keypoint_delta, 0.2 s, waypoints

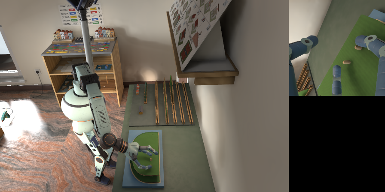R -17 951 782, 86 51 -4, -51 86 5, 74, tips 0 -45 146, 39 22 147, -39 23 146. Base. Camera 1909, -3 57 82, 100 6 0

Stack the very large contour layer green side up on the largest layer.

R505536500502494500498502500t500500500i500500500m500500500 B501499500
